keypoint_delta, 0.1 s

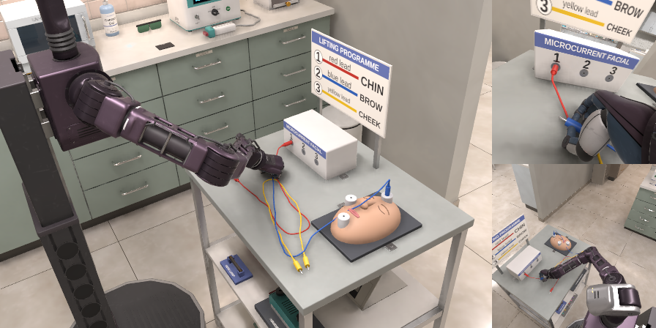R 10 940 1289, -6 90 42, 99 0 14, 2, tips 15 27 89, 16 46 91, 5 37 56, -8 34 51, -17 34 46. Base. Camera 938, -4 57 82, 100 8 0

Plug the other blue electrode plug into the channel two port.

R499502499505501501496501500t502517491i504484488m500500498r500500498l500500498 B500500500
